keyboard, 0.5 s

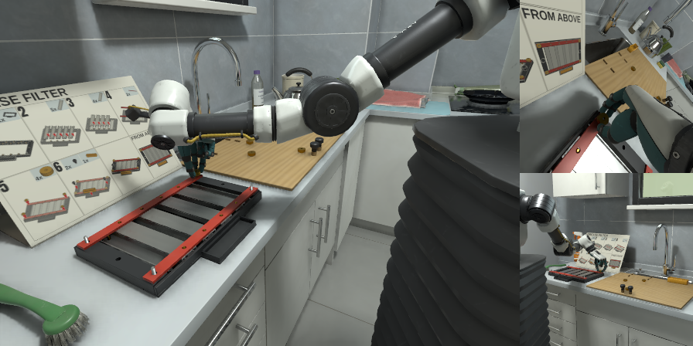R -177 312 691, 0 100 0, 20 0 98, 19, tips 14 29 124, 24 64 125, 6 63 126, -10 42 56, -22 42 51. Base. Camera 359, -1 43 91, 100 2 0

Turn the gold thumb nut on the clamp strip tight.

> d1 f1 q46 z8 thumb 0 -4 0 index 0 4 0 middle 0 3 0 ring 1 -1 4 little 1 -3 4
